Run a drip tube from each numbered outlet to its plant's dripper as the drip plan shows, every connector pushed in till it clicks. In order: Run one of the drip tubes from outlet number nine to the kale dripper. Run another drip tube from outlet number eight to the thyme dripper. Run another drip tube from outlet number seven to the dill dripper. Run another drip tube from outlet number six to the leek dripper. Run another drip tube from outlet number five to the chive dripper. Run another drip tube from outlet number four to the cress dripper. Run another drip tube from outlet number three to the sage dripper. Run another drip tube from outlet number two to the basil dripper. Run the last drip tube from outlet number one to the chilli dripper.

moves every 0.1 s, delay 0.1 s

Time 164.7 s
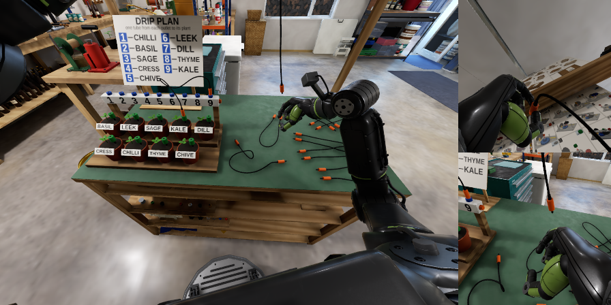C548 R543581357447584511516497599019t517523606i517571608m506544574r490540566l479539560e597601290 L502455379530500595500600500002t518466606i518444608m506455563r489457556l478458550e433511288

R494483504501505515500 L509503504
R494484504500505513500 L508502503e512500501
R496489502500503508500 L505501500e508498499
Le503499499
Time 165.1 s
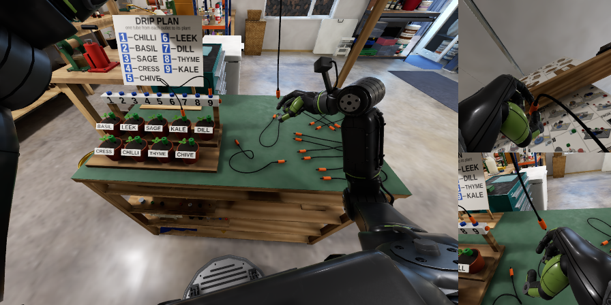C548 R540574359432571516523500597019t517523606i517571608m506544574r490540566l479539560e593603292 L507456381531500595500600500002t518466606i518444608m506455563r489457556l478458550e438512290

hold
Lt500497498i502507495
hold
hold
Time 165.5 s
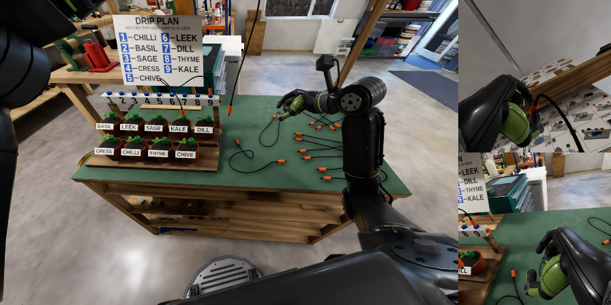C548 R540574359431571517523500597019t517523606i517571608m506544574r490540566l479539560e592603292 L507456381531500595500600500002t518466606i519444608m506455563r489457556l478458550e438511289

hold
hold
L499499498
hold
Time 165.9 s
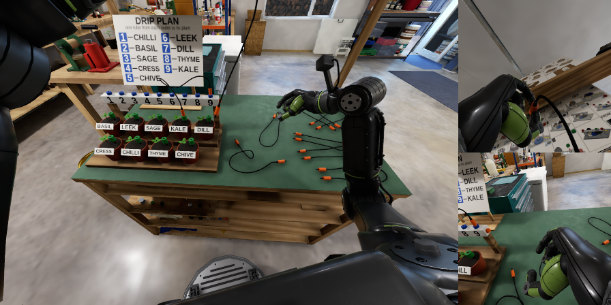C548 R540574359431571516523500597019t517523606i517571608m506544574r490540566l479539560e592603292 L507456381531500595500600500002t518466606i520444608m506455563r489457556l478458550e438511289

hold
hold
hold
hold
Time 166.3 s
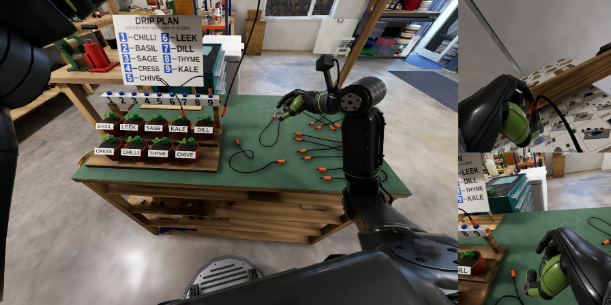C548 R540574359431571516523500597019t517523606i517571608m506544574r490540566l479539560e592603292 L507456381531500595500600500002t518466606i520444608m506455563r489457556l478458550e438511289

hold
hold
hold
hold
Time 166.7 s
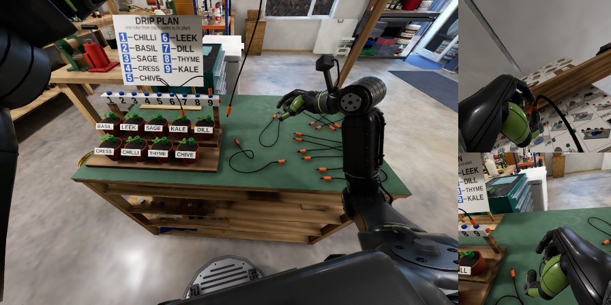C548 R540574359431571516523500597019t517523606i517571608m506544574r490540566l479539560e592603292 L507456381531500595500600500002t518466606i520444608m506455563r489457556l478458550e438511289

hold
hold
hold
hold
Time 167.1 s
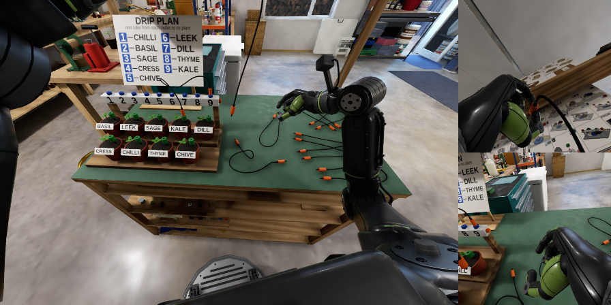C548 R540574359431571516523500597019t517523606i517571608m506544574r490540566l479539560e592603292 L507456381531500595500600500002t518466606i520444608m506455563r489457556l478458550e438511289

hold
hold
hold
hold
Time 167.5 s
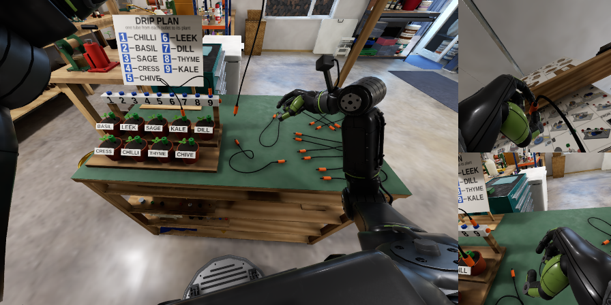C548 R540574359431571516523500597019t517523606i517571608m506544574r490540566l479539560e592603292 L507456381531500595500600500002t518466606i520444608m506455563r489457556l478458550e438511289

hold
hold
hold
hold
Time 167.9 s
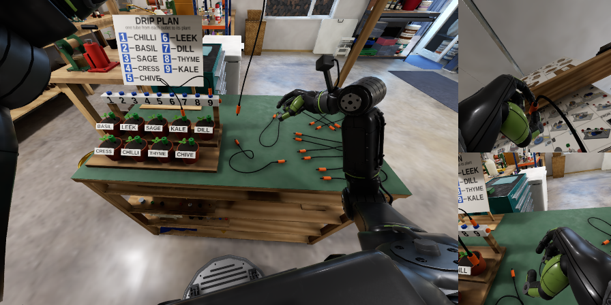C548 R540574359431571516523500597019t517523606i517571608m506544574r490540566l479539560e592603292 L507456381531500595500600500002t518466606i520444608m506455563r489457556l478458550e438511289

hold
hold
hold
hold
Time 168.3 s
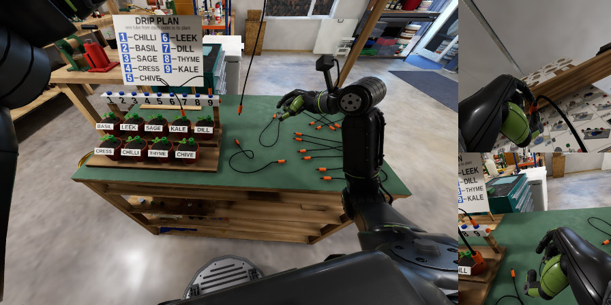C548 R540574359431571516523500597019t517523606i517571608m506544574r490540566l479539560e592603292 L507456381531500595500600500002t518466606i520444608m506455563r489457556l478458550e438511289

Lt501496499i500507497
hold
hold
hold
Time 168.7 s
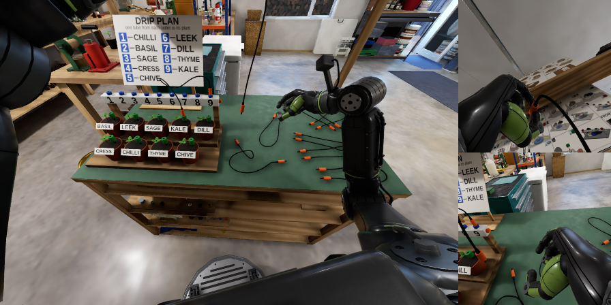C548 R540574359431571516523500597019t517523606i517571608m506544574r490540566l479539560e592603292 L507456381531500595500600500002t518467607i519444608m506455563r489457556l478458550e438511289

hold
hold
hold
hold
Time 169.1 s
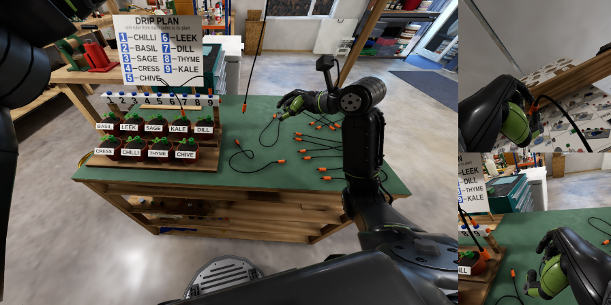C548 R540574359431571516523500597019t517523606i517571608m506544574r490540566l479539560e592603292 L507456381531500595500600500002t518467607i519444608m506455563r489457556l478458550e438511289

hold
hold
hold
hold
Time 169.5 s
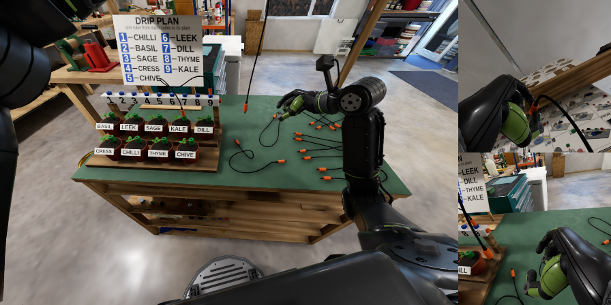C548 R540574359431571516523500597019t517523606i517571608m506544574r490540566l479539560e592603292 L507456381531500595500600500002t518467607i519444608m506455563r489457556l478458550e438511289

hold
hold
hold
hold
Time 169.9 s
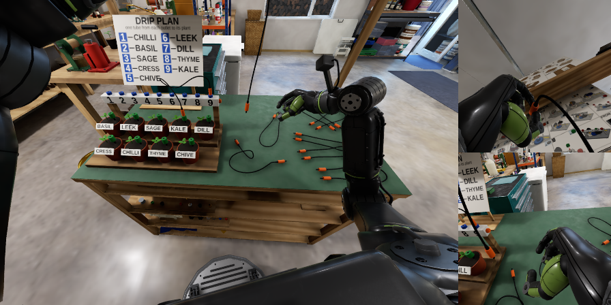C548 R540574359431571516523500597019t517523606i517571608m506544574r490540566l479539560e592603292 L507456381531500595500600500002t518467607i519444608m506455563r489457556l478458550e438511289

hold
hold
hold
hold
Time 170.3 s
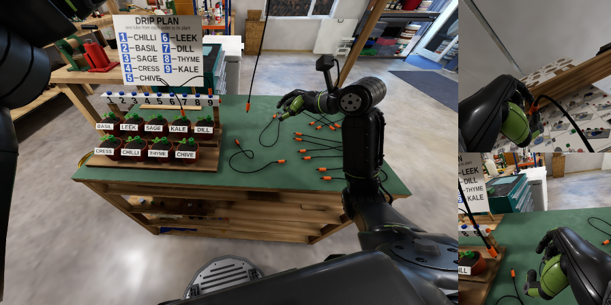C548 R540574359431571516523500597019t517523606i517571608m506544574r490540566l479539560e592603292 L507456381531500595500600500002t518467607i519444608m506455563r489457556l478458550e438511289

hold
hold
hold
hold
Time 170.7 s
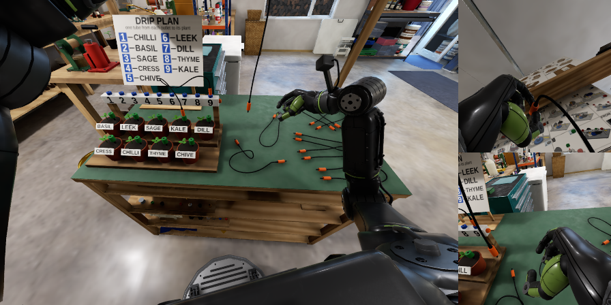C548 R540574359431571516523500597019t517523606i517571608m506544574r490540566l479539560e592603292 L507456381531500595500600500002t518467607i519444608m506455563r489457556l478458550e438511289

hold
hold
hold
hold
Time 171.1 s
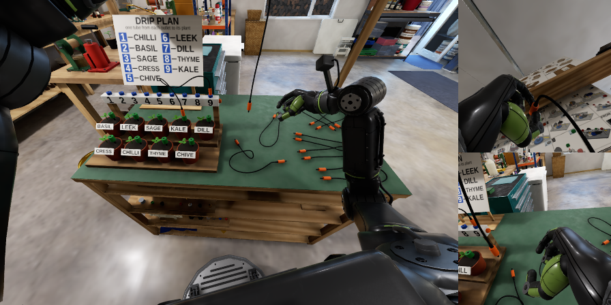C548 R540574359431571516523500597019t517523606i517571608m506544574r490540566l479539560e592603292 L507456381531500595500600500002t518467607i519444608m506455563r489457556l478458550e438511289

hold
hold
R485497502502500503500
R471495505504500505500
R466495506504500506500
